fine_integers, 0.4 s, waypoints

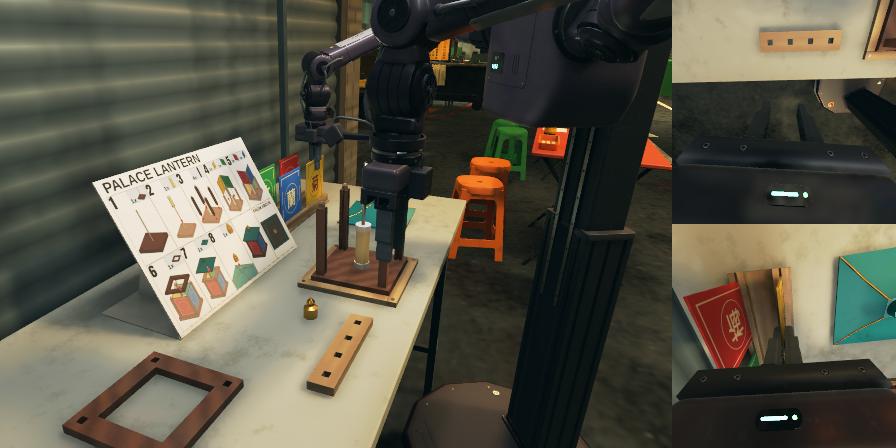R 475 -448 935, 1 -1 -100, -88 47 -1, 2. L 431 343 1031, 0 0 -100, -56 -83 0, 34. Base. Camera 577 909 1295, -11 -92 -37, -99 12 2
47461,-44814,93513,-16177,26874,-181,224,43136,34336,103122,-29989,9232,-8,3434,0,0,0

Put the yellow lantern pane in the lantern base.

47511,-43222,99156,-16190,26945,8,14,43152,34339,103117,-30009,9136,-109,3434,39,-45,-7
